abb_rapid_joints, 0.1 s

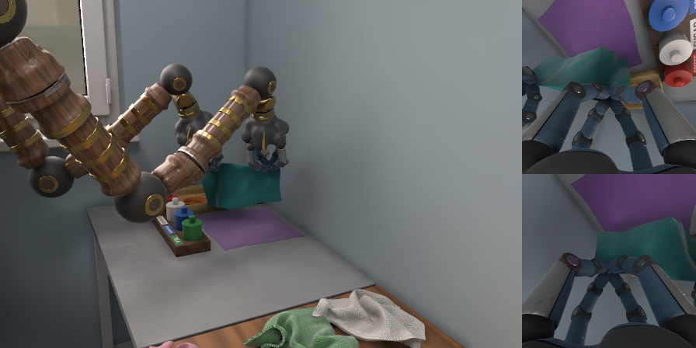R joints -12 31 6 97 10 -103 -83, 802 -80 976, 38 27 -88, -12 96 24, 8, tips 0 -15 175, 13 -2 174, -1 12 174, -12 0 173. L joints -16 21 -11 114 -11 -112 25, 677 35 968, 42 6 -90, -90 -5 -43, 6, tips 0 14 175, 12 2 175, -1 -11 174, -12 0 176. Torso joints 393. Base. Camera -47 -1023 1341, 63 72 -30, 76 -65 3
T_ROB_R: MoveAbsJ [-12.1,30.8,5.5,97.3,10.1,-102.6,-82.7], vmax, fine, tool0;
T_ROB_R: g_MoveTo 8.2;
T_ROB_R: Set_thumb [0.0,-15.4,174.5];
T_ROB_R: Set_index [12.6,-1.6,174.3];
T_ROB_R: Set_middle [-1.1,12.4,174.1];
T_ROB_R: Set_ring [-11.5,0.3,173.5];
T_ROB_L: MoveAbsJ [-15.7,21.0,-11.3,113.6,-10.9,-112.4,24.7], vmax, fine, tool0;
T_ROB_L: g_MoveTo 5.6;
T_ROB_L: Set_thumb [0.0,13.9,175.2];
T_ROB_L: Set_index [12.4,1.7,175.2];
T_ROB_L: Set_middle [-1.4,-11.2,174.2];
T_ROB_L: Set_ring [-11.8,0.1,175.6];
Set_torso [393.5];
Set_base [0.0,0.0,0.0];

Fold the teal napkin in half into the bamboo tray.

T_ROB_R: MoveAbsJ [-11.3,28.6,6.3,101.3,8.2,-103.7,-79.5], vmax, fine, tool0;
T_ROB_R: g_MoveTo 0.0;
T_ROB_R: Set_thumb [0.0,-13.9,173.7];
T_ROB_R: Set_index [8.2,0.3,171.0];
T_ROB_R: Set_middle [0.2,8.2,171.0];
T_ROB_R: Set_ring [-8.3,0.1,170.9];
T_ROB_L: MoveAbsJ [-16.2,21.1,-12.3,113.4,-9.3,-111.8,21.6], vmax, fine, tool0;
T_ROB_L: g_MoveTo 0.0;
T_ROB_L: Set_thumb [0.0,10.7,173.4];
T_ROB_L: Set_index [4.8,-0.4,170.8];
T_ROB_L: Set_middle [-0.3,-5.3,171.0];
T_ROB_L: Set_ring [-3.9,0.1,171.1];
Set_base [-0.1,0.0,0.0];
